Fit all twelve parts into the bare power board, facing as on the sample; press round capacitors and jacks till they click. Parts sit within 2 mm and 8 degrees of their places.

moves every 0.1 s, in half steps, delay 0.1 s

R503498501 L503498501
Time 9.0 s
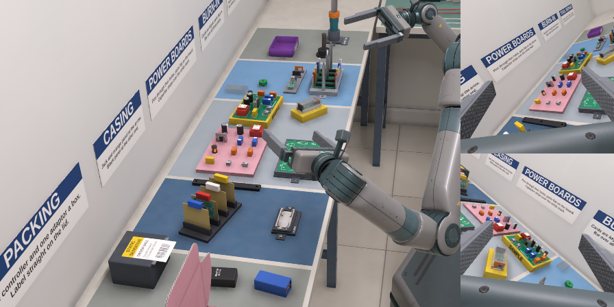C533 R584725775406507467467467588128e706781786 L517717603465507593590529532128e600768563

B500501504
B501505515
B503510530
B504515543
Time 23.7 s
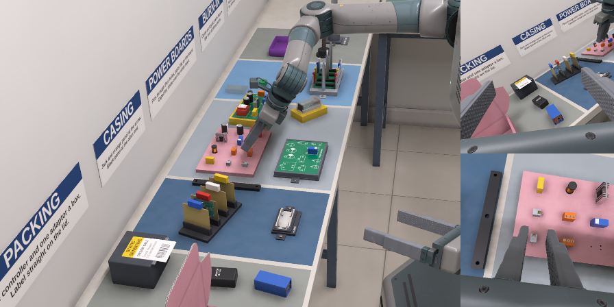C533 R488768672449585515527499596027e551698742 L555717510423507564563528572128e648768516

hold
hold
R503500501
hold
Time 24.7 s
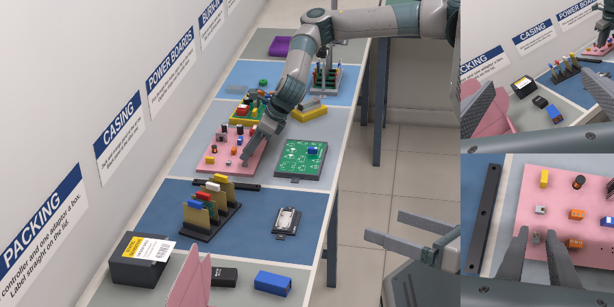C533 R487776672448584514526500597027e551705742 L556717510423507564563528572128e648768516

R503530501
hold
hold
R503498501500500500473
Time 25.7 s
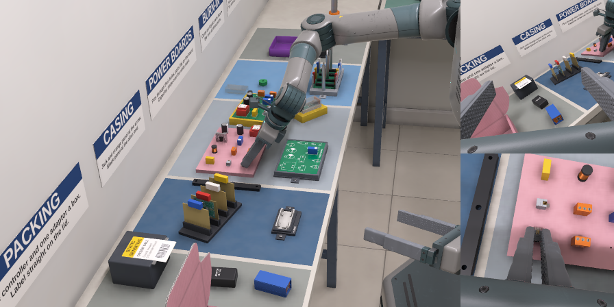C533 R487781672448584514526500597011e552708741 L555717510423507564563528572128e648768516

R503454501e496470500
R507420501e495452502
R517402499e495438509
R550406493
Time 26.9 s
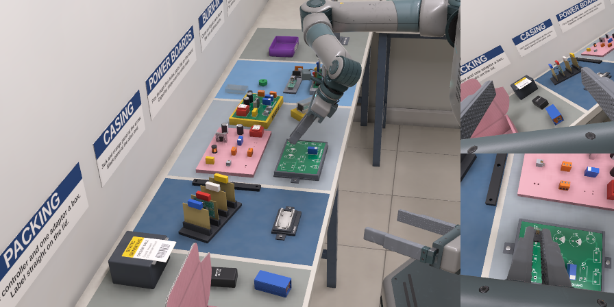C533 R526760666447584513525501597011e550695741 L555717510423507564563529572128e648768516

R580576488e488516448
R548582494e494544468
R523568498e499546483
R509542500
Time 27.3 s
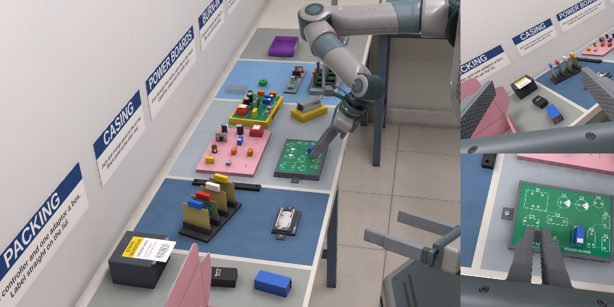C533 R538773663448584514526500596011e548696733 L555718510423507564563528572128e648768516

R503518501
hold
hold
hold
R501504502
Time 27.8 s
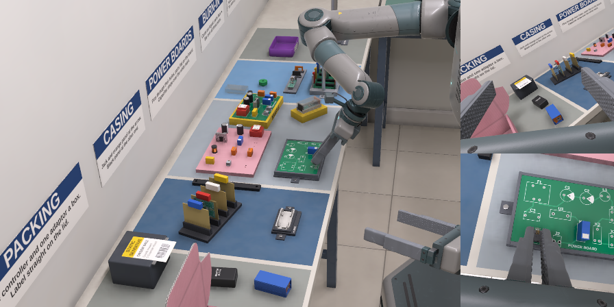C533 R539777663448584514526500597011e548700732 L556717510423507564563528572128e648769516

R501508502
R501510502
R503508501
R503506501
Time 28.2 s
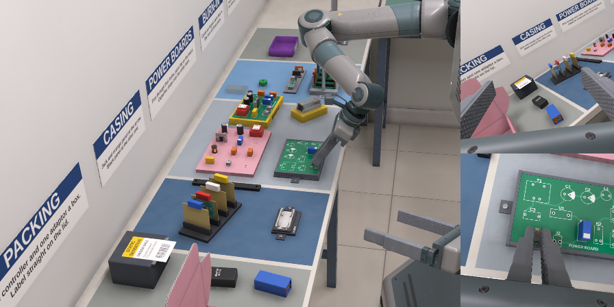C533 R539778663448584514526500596011e548701732 L555717510423507564563528572128e648769516

R503506501
R501508502
R501508502
hold
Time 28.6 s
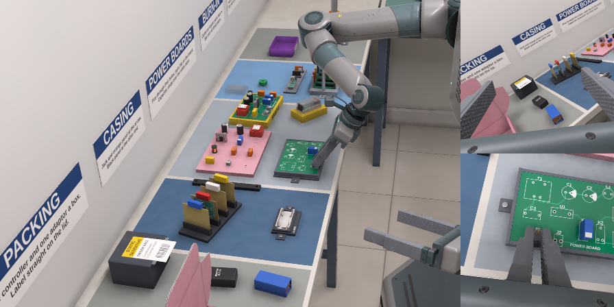C533 R539780663448584514526500597011e548702732 L555717510423507564563528572128e648769516

R503504503
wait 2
R503508503
R503514503
R503518503
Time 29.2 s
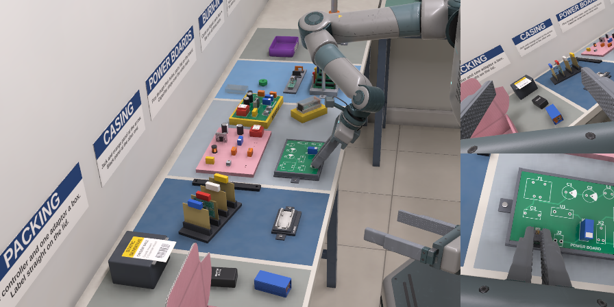C533 R539780663447584514526500597011e548702732 L556717510423507564563528572128e648769516

R503522503499500498500
R503526501
R501528502
R503530501
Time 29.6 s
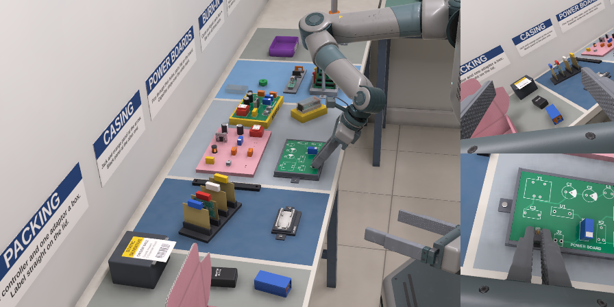C533 R539780663446583514526500596011e548703732 L556717510423507564563529572128e648768516

hold
hold
R503522503
R503514503
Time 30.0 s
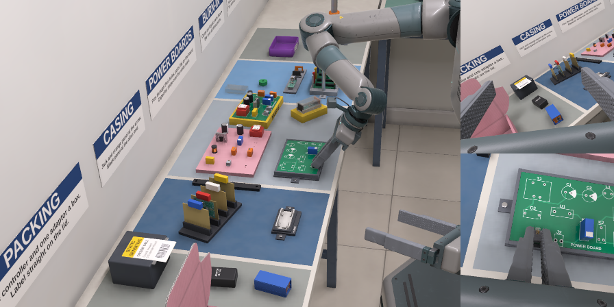C533 R539780663445582515526500596011e548704731 L556717510423507564563529572128e648769516

R503506503
R503500501498500495511
hold
R503498501
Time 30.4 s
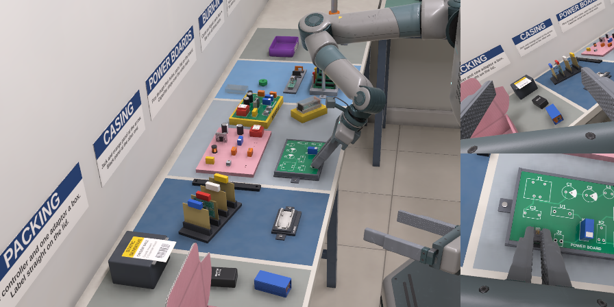C533 R539780663447583514526500597016e548703732 L555718510423507564563528572128e648769516

hold
hold
hold
hold
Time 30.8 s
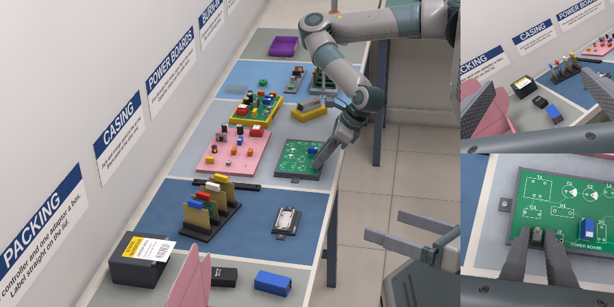C533 R539780663448584514526500596022e549703732 L556717510423507564563528572128e648769516

R501478502e497478499
R501454502500502500500e496460495
R495424504499510498500e495438498
R490408507499520494500e496408495 Le500500500
R476414511495530489500e500410496
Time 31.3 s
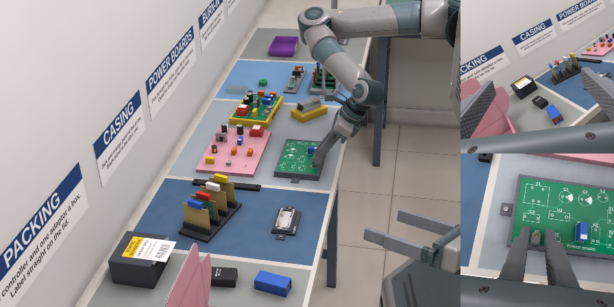C533 R539773664448584515528500596022e548697732 L555717510423507564563528572128e648768516

R466430513494538487504
R455452516493542485500
R446464517492544486500
R440474518492544486500
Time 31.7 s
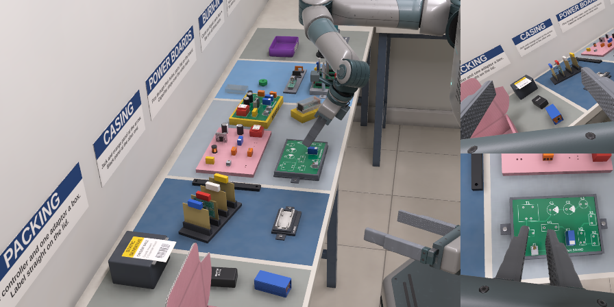C533 R531759666461589523551500586026e548684734 L556717510423507564563528572128e648769516

R437480517491544489500
R437486517489542490500
R437492517489542490500
R437494515487542490500
